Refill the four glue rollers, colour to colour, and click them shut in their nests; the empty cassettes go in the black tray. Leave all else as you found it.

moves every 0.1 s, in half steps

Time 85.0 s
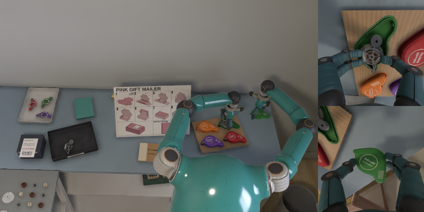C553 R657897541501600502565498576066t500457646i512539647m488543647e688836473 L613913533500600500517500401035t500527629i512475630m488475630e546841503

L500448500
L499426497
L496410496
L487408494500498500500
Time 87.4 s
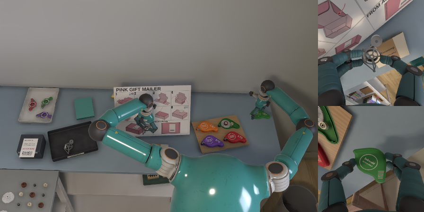C553 R657897541501600502565498576066t500457646i512539647m488543647e688836472 L493887504500600500581500441035t500527629i512475630m488475630e447813447

L377500487500478500500e489484420
L378500488500478500500e492490431
L378500488500478500500e497492443
L377500487499478502500
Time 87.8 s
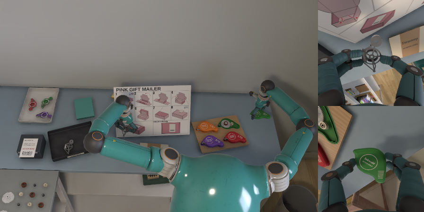C553 R657896541501600502565498576066t500457646i512539647m488543647e689836472 L466887501501600500590499456035t500527629i512475630m488475630e445810432

L377502487499478502500
L377500487502478501500
L377500487502478501500
L377500487499478502500e496506498
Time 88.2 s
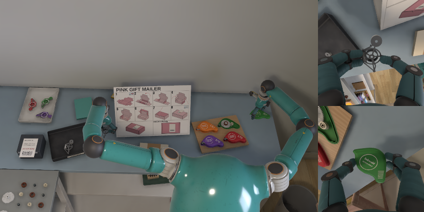C553 R657896541501600502565498576066t500457646i512539647m488543647e689836473 L438887498501600500596499472035t500527629i512475630m488475630e445808426

L376502489499478502500
L382504490500478500500
L395512490502482501500
L419526493501486503500
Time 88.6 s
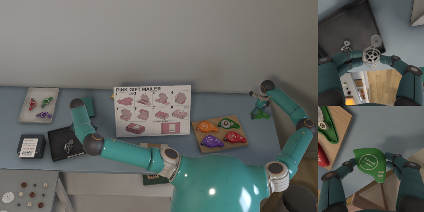C553 R657897541501600502565498576066t500457646i512539647m488543647e688836473 L412888495501600500599499487035t500527629i512475630m488475630e445810431

L451558495499490502500
L479588498
L495594502
L499584502
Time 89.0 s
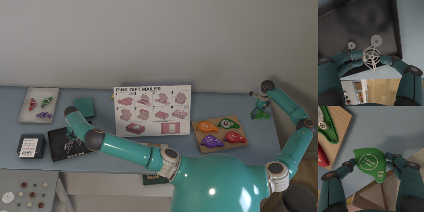C553 R657897541501600502565498576066t500457646i512539647m488543647e688836472 L406905494501600500600499491035t500527629i512475630m488475630e444814440

L500560500
L501536498
L501516498
hold
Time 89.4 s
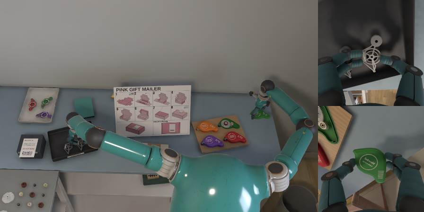C553 R657897541501600502565498576066t500457646i512539647m488543647e688836472 L406914494500600500600499491035t500527629i512475630m488475630e445817444

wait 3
Lt500499500i500501500m500501500
Lt500501500i500501500m500501500
Lt500502500i500498500m500498500
Lt500503500i500497500m500497500
Lt500504501i500495500m500495500
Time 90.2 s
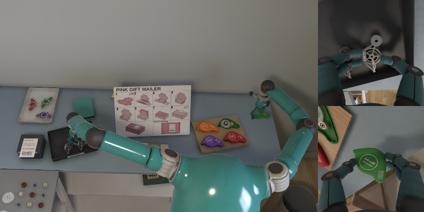C553 R657897541501600502565498576066t500457646i512539647m488543647e688836472 L406914494500600500600500491038t500529629i512474630m488474630e445817444

Lt500503500i500495500m500495500
hold
hold
L500492500
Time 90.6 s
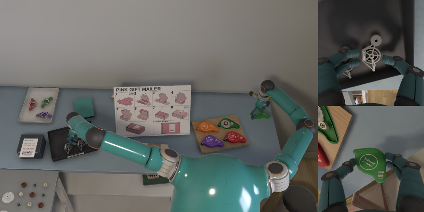C553 R657897541501600502565498576066t500457646i512539647m488543647e688836472 L406914494500600500600500491045t500532629i512470630m488470630e445817444

L500478500
L497456501
L491436504500502500500
L480444508500506500500
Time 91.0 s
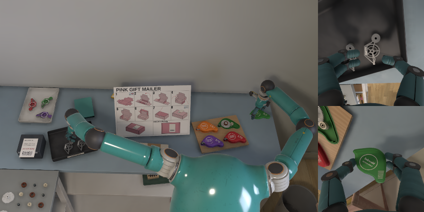C553 R657897541501600502565498576066t500457646i512539647m488543647e688836473 L405905495500600500600500491045t500532629i512469630m488469630e444815440

L468474511500510500500
L471506512500508500500
L485524508
L496524500
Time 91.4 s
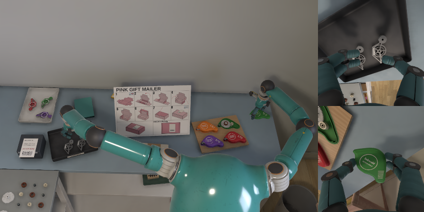C553 R657897541501600502565498576066t500457646i512539647m488543647e688836473 L400904497500600500599499486045t500532629i512469630m488469630e445817445

L499512497
L500502500
hold
hold
hold
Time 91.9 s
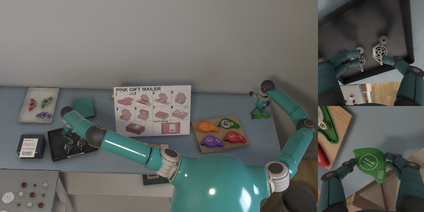C553 R657897541501600502565498576066t500457646i512539647m488543647e688836472 L399905497500600500599500486045t500532629i512469630m488469630e445817445

B499503499
B499506497
B499509495
B498513494
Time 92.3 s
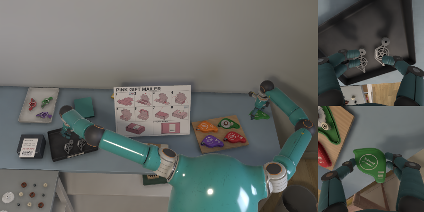C553 R655897540501600502566498575066t500457646i512539647m488543647e687836472 L398905499500600500599500485045t500532629i512469630m488469630e443817446

B497516492
B496518491
B496520489
R500500500 B496523488
